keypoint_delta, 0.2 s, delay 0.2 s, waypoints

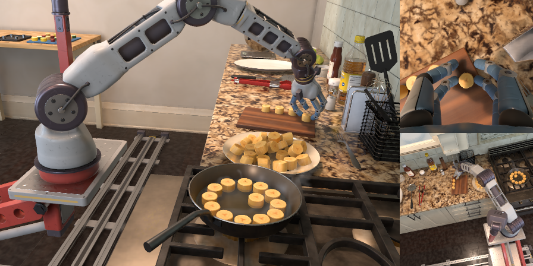R 400 438 1228, 33 87 37, 74 0 -67, 28, tips 18 -22 147, 18 22 146, -18 23 147, -18 -24 146. Base. Camera 1398, 1 40 92, 100 -3 0

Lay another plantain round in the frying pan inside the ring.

R500477500503500497496500503t500502500i500498500m500498500r500503500 B500500500
